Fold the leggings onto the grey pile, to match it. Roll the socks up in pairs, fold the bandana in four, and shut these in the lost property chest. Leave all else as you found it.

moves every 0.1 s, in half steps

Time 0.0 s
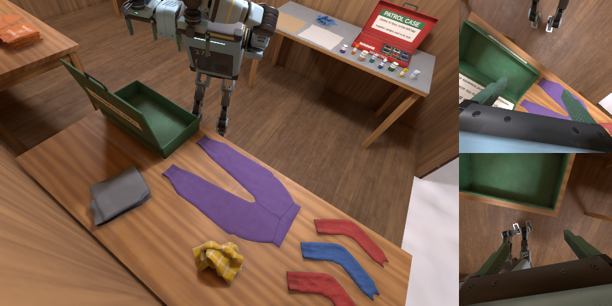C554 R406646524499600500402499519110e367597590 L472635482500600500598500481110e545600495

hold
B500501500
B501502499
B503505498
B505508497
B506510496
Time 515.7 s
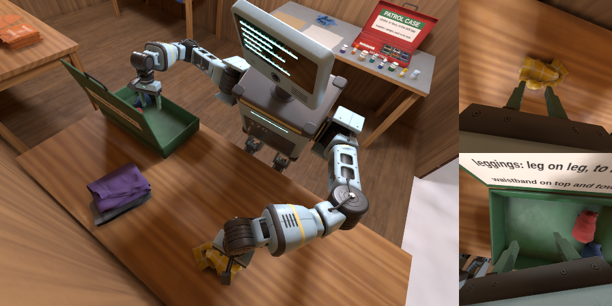C554 R424692451504598482404509528070e462657523 L517691287499600496413501550039e592636311

R532494456491490497500 L479512511
R532494456491490497500e490506490 L479512511499496501500
R532494454490488499500 L478514512497496500500
R534492455487488499500 L478514512497496500500
R535492456487488499500 L479512511499496501500
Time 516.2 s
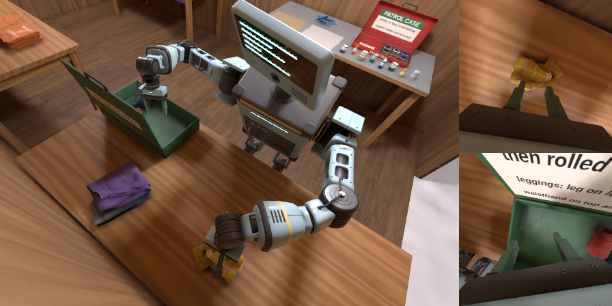C554 R433690438507596474402512517070e459657521 L511695290498600494411501547039e587638312

R537494455487488499500 L480512509499496501500
R538494453487488499500 L479512511499498501500
R537494455487488499500 L479514511499498501500
R537492455487488499500 L481514512499496501500
R537492455487488499500 L481514512499496501497
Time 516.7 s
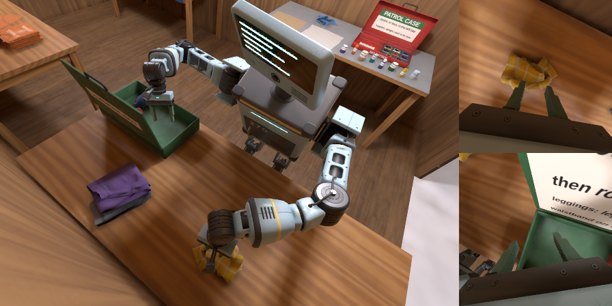C554 R443689426511593464401514505070e456656518 L506698293497600493410501544039e582640314

R538492456487488499500 L480512509
R538492456487488499500e487500482 L480514509497498500500
R538492456487488499500e484500479 L480514509497496500500
R535492456487488499500 L480516509499496501500
R535494456487488499500 L482514511499498501500
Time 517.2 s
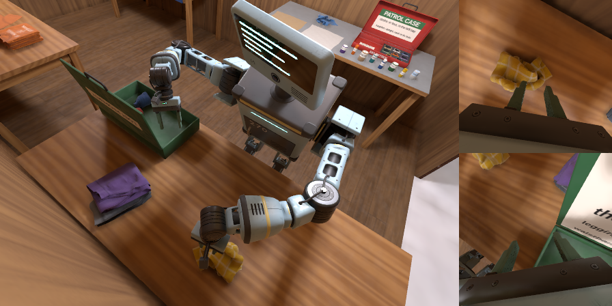C554 R453686414516588455401514492070e452655514 L500702295497600491409501541036e577642316

R537494458487486499500 L482516511499498501500
R535494459487486499500 L480514509499496501500
R533494459487488499500 L480516509
R530494459489490500500 L482516511499498501500
R530494459487492502500 L483516509497496500500
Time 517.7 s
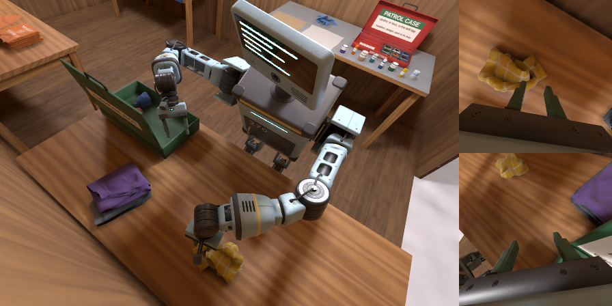C554 R462685403522582448403513479070e447652507 L495706298496599490408500539036e573644319

R530492459487492502500 L483514509
R528492461487492502500 L482516511499498501500
R528494461487492502500 L482516508499498501500
R528494461487492502500 L482516508499496501500
R526494461486492503500 L483516509499496501500
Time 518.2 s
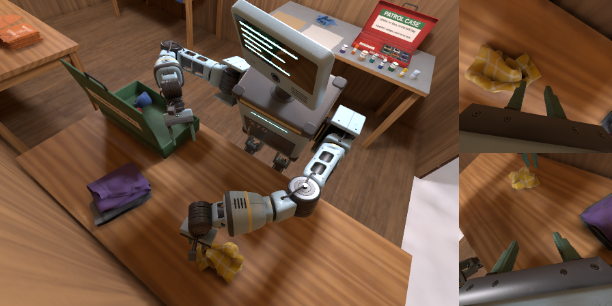C554 R469683392525577441405508471070e442650500 L491710300496599489407500536036e568647322

R526494461485492502500 L483516509499498501500
R527494462486492500500 L483516509499498501500
R526494464487492502500 L483516509499496501500
R526494464487492502500 L483518509499496501500
R523496467487492502500e486490468 L486518506
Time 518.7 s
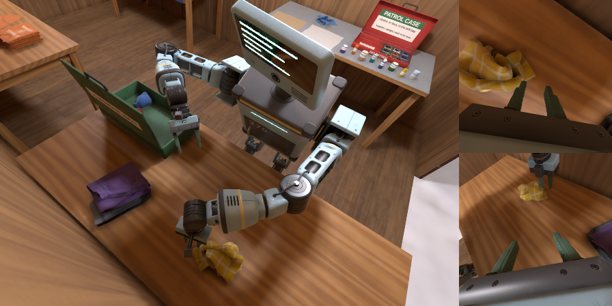C554 R476682382528569433407502463070e438648492 L486715303495599487406500533036e564650326

R513498480e492490482 L490510505
R504498493497498500500
L500500500
hold
L501504499500500500497
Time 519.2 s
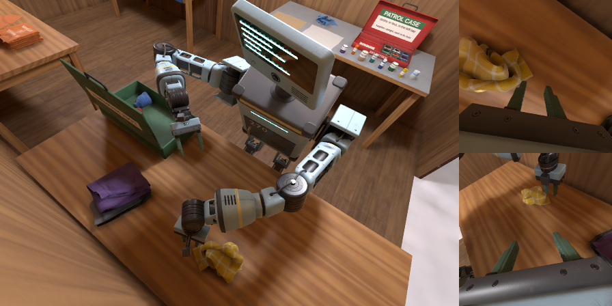C554 R478681379529567432408500461070e438647489 L485716303495599487405500533036e562651327

L508528494504500498500
L514550488510500495496
L514556488511502494500
L510548493511502494500
L506538497
